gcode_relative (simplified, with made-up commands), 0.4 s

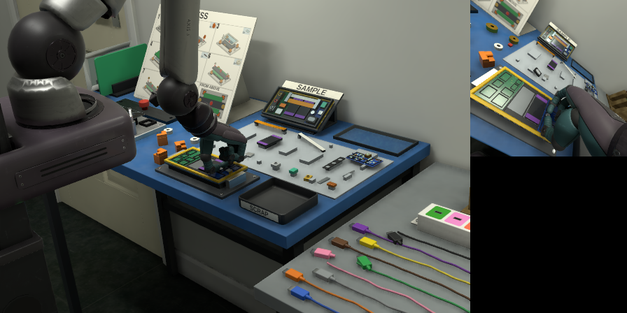R 395 39 22, -3 4 -100, 99 10 -2, 0, tips 18 35 106, 19 55 108, 7 45 65, -10 42 58, -22 41 52. Base. Camera -308 -952 617, 54 73 -42, 78 -63 -8

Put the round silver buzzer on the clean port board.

G91 G1 X0.0 Y0.0 Z0.0 A0.0 B0.0 C0.0 S5.9
M100 (thumb) -0.2 -6.0 0.6
M100 (index) -0.2 6.0 0.7
M100 (middle) 0.0 -0.5 1.5
